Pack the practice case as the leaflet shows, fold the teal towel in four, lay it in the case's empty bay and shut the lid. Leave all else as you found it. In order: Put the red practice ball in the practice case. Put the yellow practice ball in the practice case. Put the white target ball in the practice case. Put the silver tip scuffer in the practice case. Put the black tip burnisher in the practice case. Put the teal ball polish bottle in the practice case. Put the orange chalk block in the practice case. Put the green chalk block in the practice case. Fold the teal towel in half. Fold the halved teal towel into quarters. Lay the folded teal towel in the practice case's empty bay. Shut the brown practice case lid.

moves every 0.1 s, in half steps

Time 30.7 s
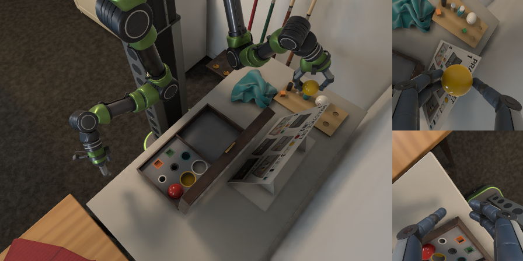C560 R402748352500600500469500595042t500470645i512529646m488529646e457715426 L592690400520598494593479469050t500534645i512466646m488467646e538706457

hold
hold
R499498502
L492496500498502501500
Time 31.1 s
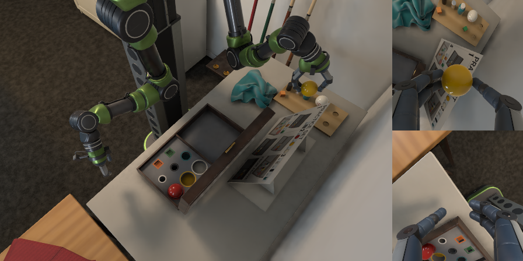C560 R402748352500600500469500595042t500470645i512529646m488529646e457715426 L591691399519598493593479468050t500534645i512466646m488467646e538706457

L456492483496512501500
L416488465492526500500
L383488451492536500500
L365490448492542502500
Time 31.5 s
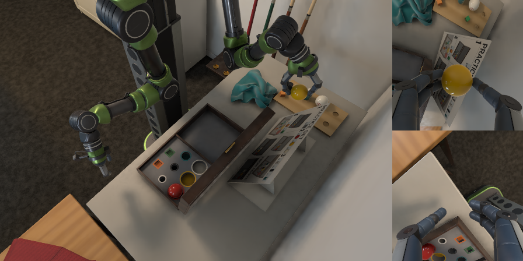C560 R402748352500600500469500595042t500470645i512529646m488529646e457715426 L578689393518598487587478457050t500534645i512466646m488467646e534707456

L359494447495544504500
L358500450497546503500
L359504454501548502500
L359510455502548501500
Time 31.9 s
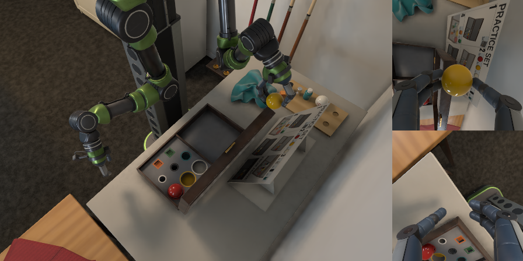C560 R402748352500600500469500595042t500470645i512529646m488529646e457715426 L556689385513598482574478436050t500534645i512466646m488467646e526708456

L357514456506550500500
L357522456508550500500
L359528454508552500500
L362534451508552498500
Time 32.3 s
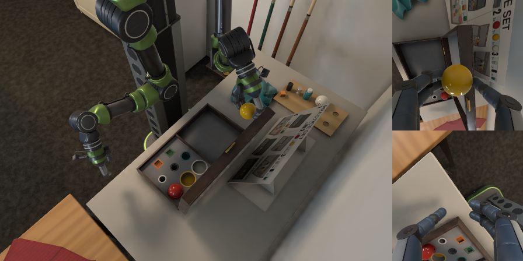C560 R402748352500600500469500595042t500470645i512529646m488529646e457715426 L533693377509598484553481417050t500534645i512466646m488467646e519708456

L367542447510550497500
L373550444510548497500
L378560440510546499500
L385568436510544499500
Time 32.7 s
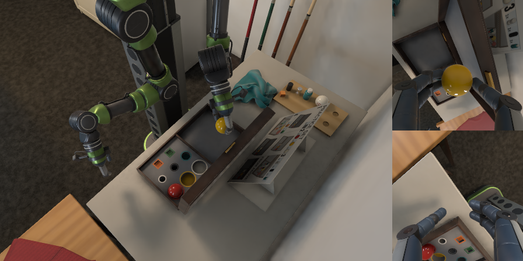C560 R402748352500600500469500595042t500470645i512529646m488529646e457715426 L512702367507599488529486405050t500534645i512466646m488467646e513708454

L391578436510540499500
L398588437511538501500
L405596439509534504500
L413604441509532504500
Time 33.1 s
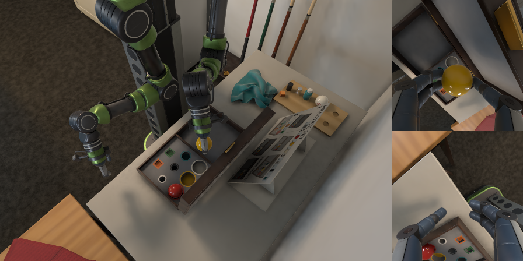C560 R402748352500600500469500595042t500470645i512529646m488529646e457715426 L496716357505600493508493401050t500534645i512466646m488467646e508706451

L421612447507526504500
L429620451508524506500
L439628461508518506500
L452634468506514507500
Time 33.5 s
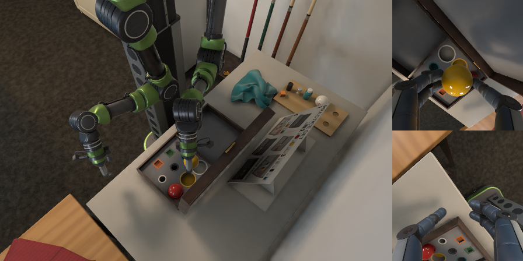C560 R402748352500600500469500595042t500470645i512529646m488529646e457715426 L484736349502600498496498400050t500534645i512466646m488467646e505704448

L465630477504510505500
L477624485501506504500
L488610493
L496594499
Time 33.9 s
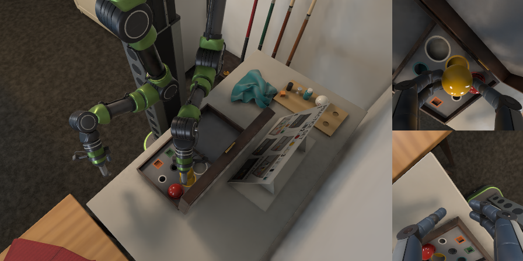C560 R402748352500600500469500595042t500470645i512529646m488529646e457715426 L480755346500600500492500400050t500534645i512466646m488467646e504703447

L500562500
hold
hold
hold
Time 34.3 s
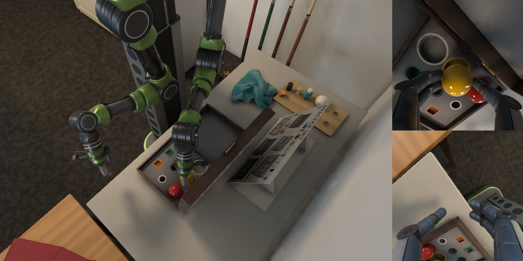C560 R402748352500600500469500595042t500470645i512529646m488529646e457715426 L480761346500600499492500400050t500534645i512466646m488467646e504703447

hold
L501498504
hold
hold
L503498503
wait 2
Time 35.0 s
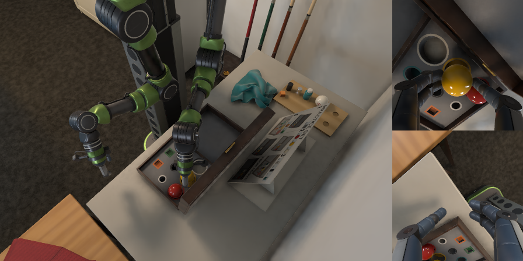C560 R402748352500600500469500595042t500470645i512529646m488529646e457715426 L480762346500600499492499400050t500534645i512466646m488467646e505703448

hold
L499504504
L497512505
L497520505
L499526504
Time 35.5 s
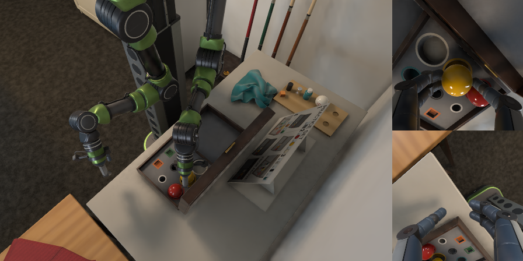C560 R402748352500600500469500595042t500470645i512529646m488529646e457715426 L480764347500600500492500400050t500534645i512466646m488467646e505703448

L501530502
L501534504
L501524502
hold
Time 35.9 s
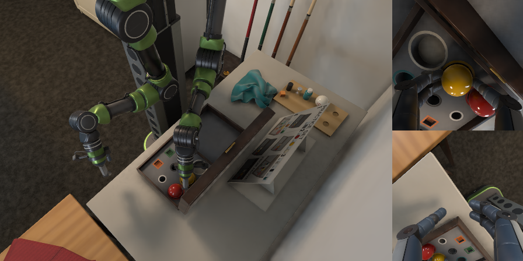C560 R402748352500600500469500595042t500470645i512529646m488529646e457715426 L480769347500600500492500400050t500534645i512466646m488467646e505703447

hold
hold
Lt500491499i500508499m500508499
Lt500497500i500503500m500503500
Lt500501500i500499500m500499500
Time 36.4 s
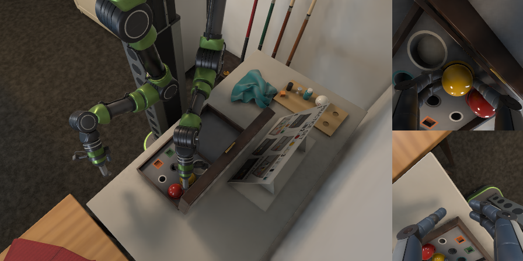C560 R402748352500600500469500595042t500470645i512529646m488529646e457715426 L480769347500600499492499400051t500535645i512466646m488467646e504703447

L499500504t500502500i500498500m500498500
Lt500503500i500496500m500496500
Lt500503500i500495500m500495500
Lt500507500i500491500m500491500
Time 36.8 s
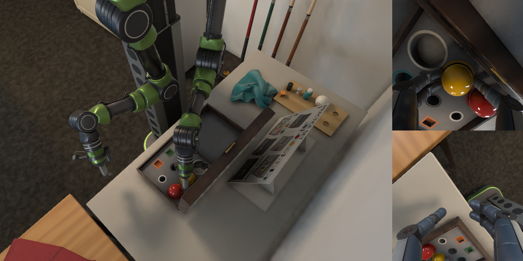C560 R402748352500600500469500595042t500470645i512529646m488529646e457715426 L480769347500600499492499400058t500538645i512463646m488463646e504703447

L501500502i500491500m500491500
Li500492500m500491500
Li500494500
hold
hold
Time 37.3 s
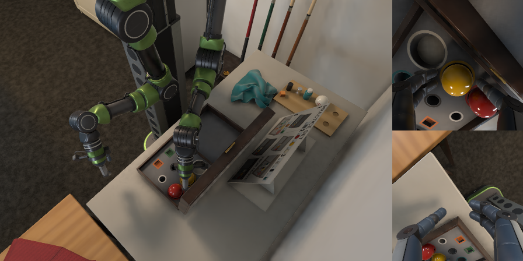C560 R402748352500600500469500595042t500470645i512529646m488529646e457715426 L480769347500600500492500400072t500543645i512454646m488454646e504703447

L501494504i500499500
L501468504m500500501
L502434506i500502500m500502500
L513406517500496500500i500503500m500503500
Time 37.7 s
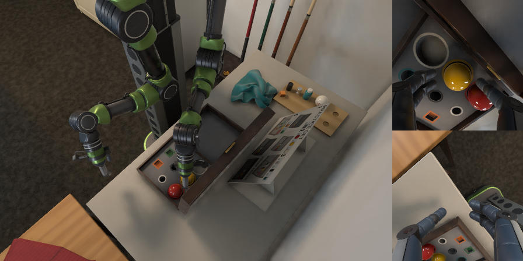C560 R402748352500600500469500595042t500470645i512529646m488529646e457715426 L480763347500600499492499400072t500543645i512454646m488455647e505703448

L527396538500490500500i500504500m500503500
L551418567500480500500
L571450593502470499500
L584478610502464499500m500501500
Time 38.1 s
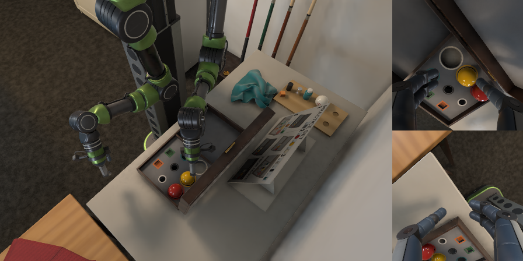C560 R402748352500600500469500595042t500470645i512529646m488529646e457715426 L488751357500600499503499400069t500543645i512457646m488457647e508708456

L590490618502462499500
L593496620502460499500
L593498620502460499500
L593498620502460499500
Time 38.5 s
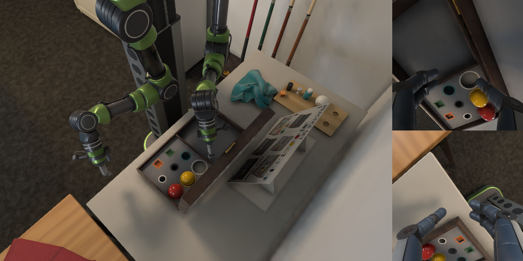C560 R402748352500600500469500595042t500470645i512529646m488529646e457715426 L503751376500600499525500403069t500543645i512457646m488457647e514714473

L593498620500462500500
L593498622500462500500
L593498620502462499500
L593498620501460498500
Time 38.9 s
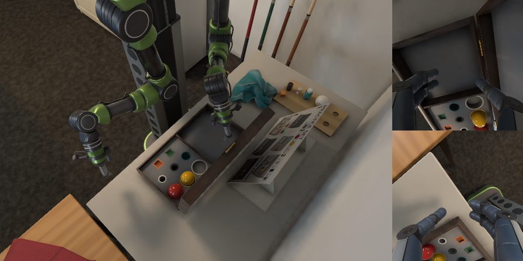C560 R402748352500600500469500595042t500470645i512529646m488529646e457715426 L518750395499600499545500410069t500543645i512457646m488457647e517717492

L592498618501460498500
L596498617501460498500
L599498612502460499500
L606498606502460499500
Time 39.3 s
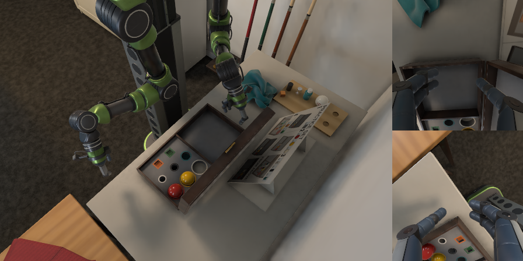C560 R402748352500600500469500595042t500470645i512529646m488529646e457715426 L534750413500600500563500423069t500543645i512457646m488457647e517716508

L612500598502460499500
L619500588501460498500
L625500578501458498500
L632500567501458498500
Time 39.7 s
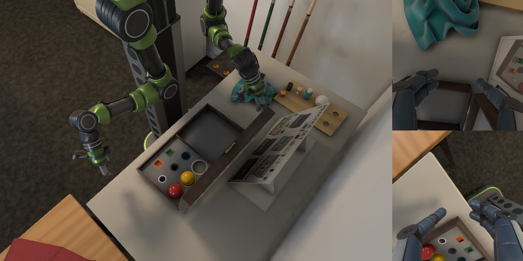C560 R402748352500600500469500595042t500470645i512529646m488529646e457715426 L553750427499600500579500439069t500543645i512457646m488457647e511714516

L636500558501458498500
L642500548501460498500
L645500539501460498500
L649500530501460498500
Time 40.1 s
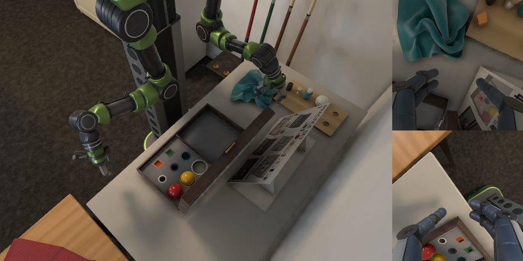C560 R402748352500600500469500595042t500470645i512529646m488529646e457715426 L575750434499600500591501458069t500543645i512457646m488457647e507715509

L649500523501460498500
L650498519501460498500
L652498517501462498500
L652498517501462498500
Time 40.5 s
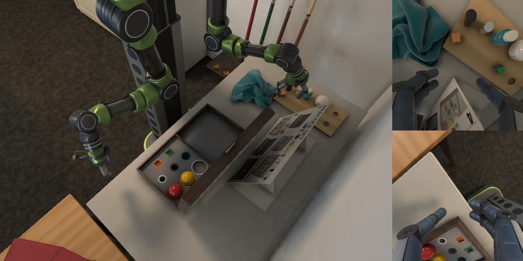C560 R402748352500600500469500595042t500470645i512529646m488529646e457715426 L599750437499600500598501479069t500543645i512457646m488457647e516717496

L651498515499462498500
L649498515499462498500
L649498515499462498500
L650498517501462498500
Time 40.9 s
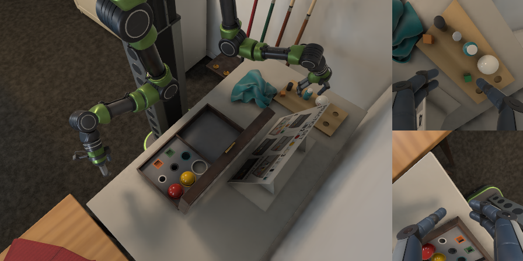C560 R402748352500600500469500595042t500470645i512529646m488529646e457715426 L622750440499600500600501500069t500543645i512457646m488457647e532715485

L643502515501462498500
L616516514501470498500
L581532509499478498500
L543530507
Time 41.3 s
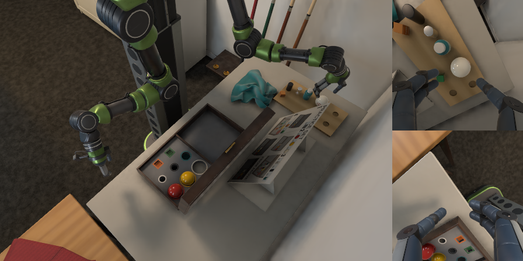C560 R402748352500600500469500595042t500470645i512529646m488529646e457715426 L640753441499600500599501516069t500543645i512457646m488457647e547711479

hold
hold
hold
hold
hold
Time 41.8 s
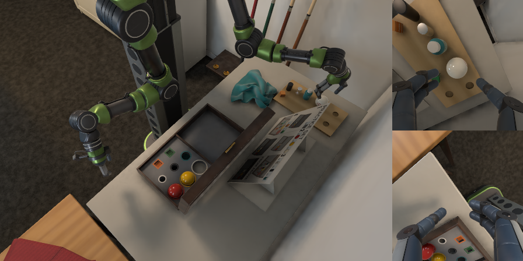C560 R402748352500600500469500595042t500470645i512529646m488529646e457715426 L642755442500600500598500517069t500543645i512457646m488457647e549710478

hold
L498500501
L498500499
hold
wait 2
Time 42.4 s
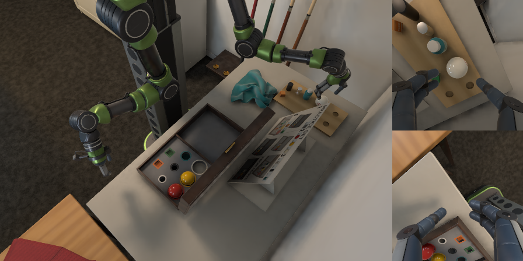C560 R402748352500600500469500595042t500470645i512529646m488529646e457715426 L642755441500600500598500517069t500543645i512457646m488457647e549710478

L497518503
L493538506500498500500
L494554508
L495558505
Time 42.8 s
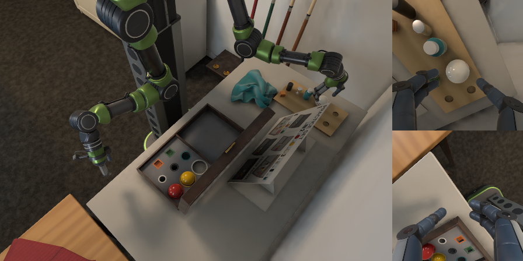C560 R402748352500600500469500595042t500470645i512529646m488529646e457715426 L641761442500600500598500518069t500543645i512457646m488457647e548710479

L497556503
L499552502
L499536502
hold
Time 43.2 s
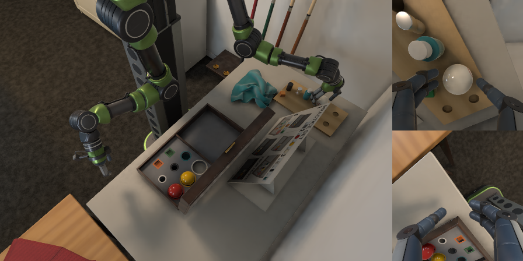C560 R402748352500600500469500595042t500470645i512529646m488529646e457715426 L641769442500600500598500518069t500543645i512457646m488457647e547711479

hold
L498500501
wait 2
Lt500491500i500509500m500508500
Lt500488500i500512500m500512500
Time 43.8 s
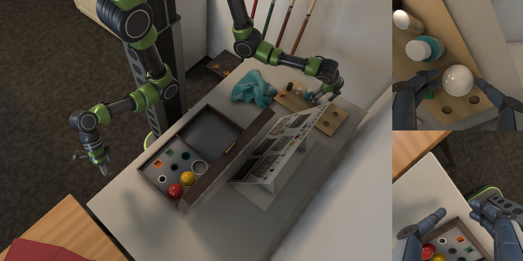C560 R402748352500600500469500595042t500470645i512529646m488529646e457715426 L641769442500600500598500518066t500542645i512459646m488459647e547711479

Lt500489500i500512500m500512500
Lt500497500i500502500m500502500
Lt500494498i500503499m500502499
Lt500488497i500507498m500506498
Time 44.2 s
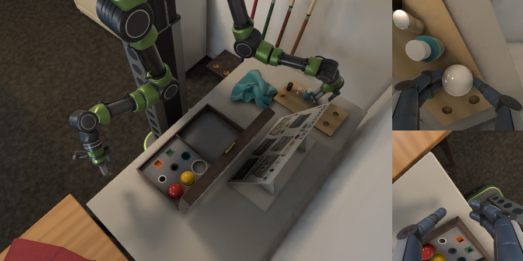C560 R402748352500600500469500595042t500470645i512529646m488529646e457715426 L641769442500600500598500518052t500535645i512466646m488466647e547711479

Lm500507498
Lt500487498i500511499m500510499
Lm500510499
hold
Li500511498
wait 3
